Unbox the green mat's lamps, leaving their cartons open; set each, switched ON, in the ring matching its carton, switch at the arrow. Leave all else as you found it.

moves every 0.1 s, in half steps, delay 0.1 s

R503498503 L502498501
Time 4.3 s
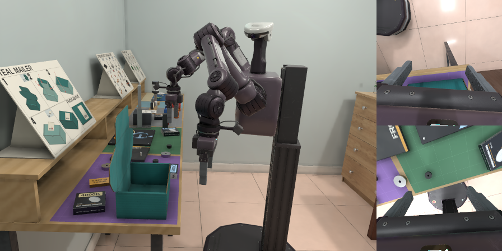C516 R482592592500600500521500598110e546493637 L515598453500600500479500402110e518496524

R503496503 L503494503
R502486501e497490497 L503486503e498490499
R502474501e495478496 L503474503e498476496
R503464500e495466496 L503464500e498466496
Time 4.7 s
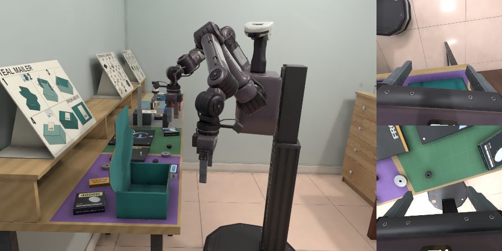C516 R482589592500600500521500598110e546490637 L515595453500600500479500402110e518493524

R504456501e497462497 L503454500e500460497
R503446503e501458498 L502446501e503456503
R503450503e500460497 L503450503e502458501
R503458503e497462497 L503458503e498462499
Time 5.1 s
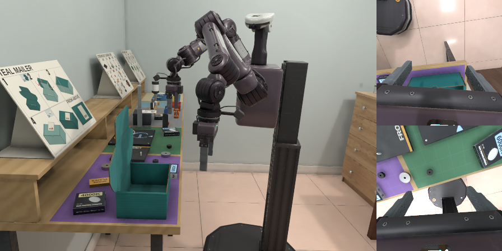C516 R482578592500600500521500598110e546480638 L515584453500600500479500402110e519484525

R502462501e495464496 L503460503e498462496
R502460501e495462496 L502458501e498462496
R504458501e497462497 L503458500e498460496
R504456501e497462497 L504458501e500460497
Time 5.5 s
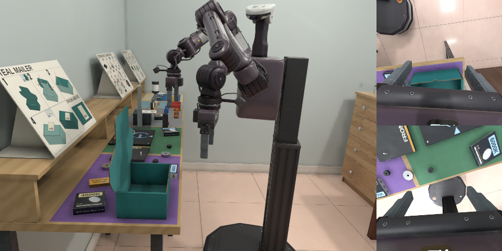C516 R482569592500600500521500598110e546471638 L515575453500600500479500402110e519475524

R503458503e498462496 L503458503e498462499
R503458503e498462496 L503458503e498462499
R503460503e495464496 L503460503e497462497
R502460501e494464498 L502460501e497462497
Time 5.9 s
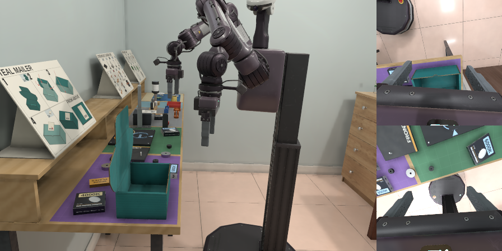C516 R482560592500600500521500598110e546462638 L515566453500600500479500402110e519466525

R502460501e495464496 L502460501e498462496
R503460503e497462497 L503458503e500462497
R504460501e497462497 L503458503e500462497
R504464501e493466496 L503464503e497464495
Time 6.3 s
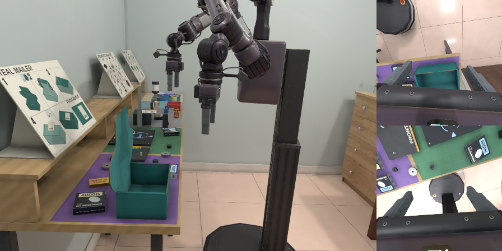C516 R482551592500600500521500598110e546453638 L515558453500600500479500402110e519457525

R503476503e491472495 L504476501e494470492
hold
R502498501 L502496501
hold
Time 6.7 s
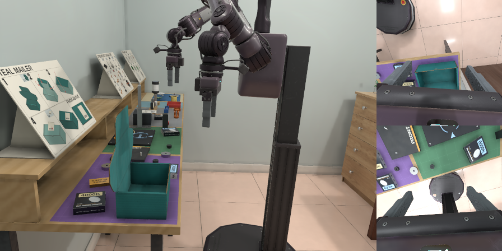C516 R482549592500600500521500598110e545449637 L515555453500600500479500402110e518453524

hold
hold
hold
L504498501
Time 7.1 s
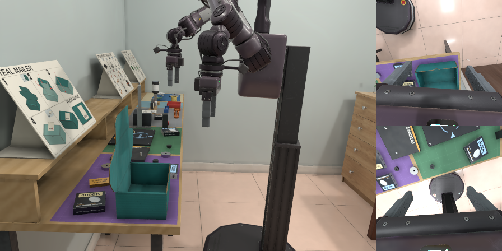C516 R482548592500600500521500598110e546449637 L515555453500600500479500402110e518453524

L505502497497502500500
L509506492493504496500
L513508490489504494500
L517510486486508491500
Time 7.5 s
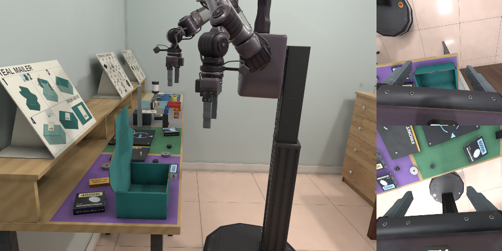C516 R482548592500600500521500598110e546449637 L516556451502600495476496403110e515454525

L523512478483510489500e474520512
L530514473480512486500e473522514
L537514468477516484500e466532519
L543512463473520480500e461540525
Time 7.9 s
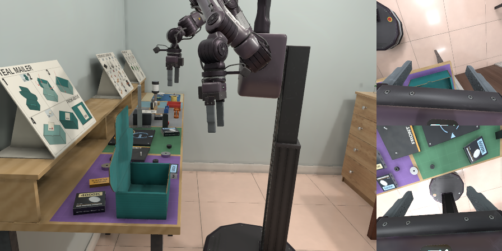C516 R482548592500600500521500598110e546449637 L522560445511597480466485407110e509460529

L549506460470524473500e459548528
L554496457467528468500e459554531
L560488453467532462500e458562532
L565478453467536455500e458570532
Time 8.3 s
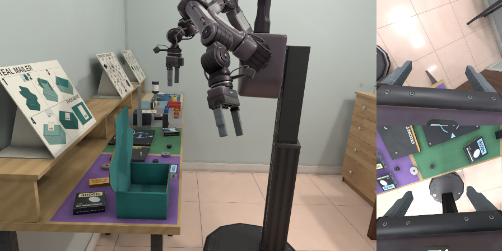C516 R482548592500600500521500598110e546449637 L534560435527585454442476422110e500471535

L565464453467540449500e461578535
L561450454468542442500e465586536
L557438459468546432500e469592537
L547426466472548425500e475598536
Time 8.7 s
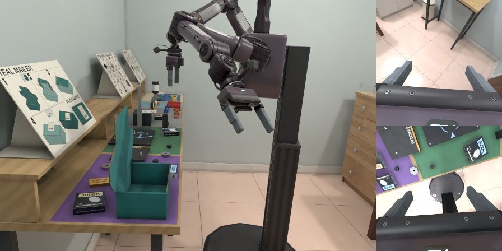C516 R482548592500600500521500598110e546449637 L547550424538554425413493451110e493489543

L532416474474548419500e482604537
L511414483476550413500e491608539
L488420493480550405500e502608535
L463432501485550402500
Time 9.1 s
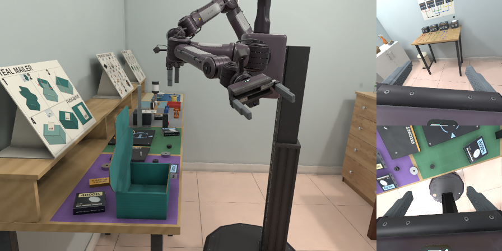C516 R482548592500600500521500598110e546449637 L549532420528515405415549483110e491512550

L440452510490550399500
L422474519493552396500
L410500527496556392500e540602536
L404532535499560398500e544590529
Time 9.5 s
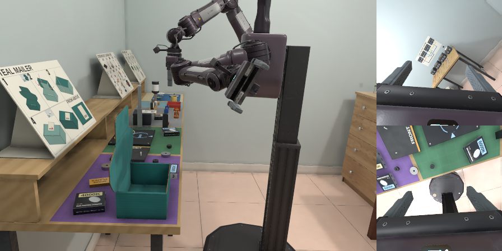C516 R482548592500600500521500598110e546449637 L532526423492501400475597503110e497535558

L415562536508558418500e540574518
L438578534519550443500e534562502
L458584532528542463500e527550489
L473582532533536476500e522544482
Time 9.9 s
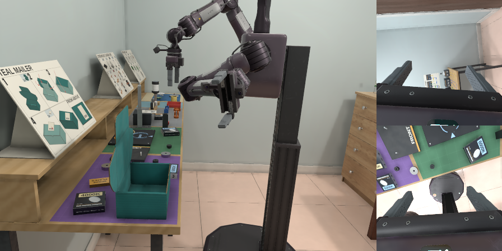C516 R482548592500600500521500598110e546449637 L516542431459525412527595514110e505550560

L485576534534532484500e523542478
L491568536533528488500e525544476
L498562537533524491500e525542479
L499550538529522493500e527540480
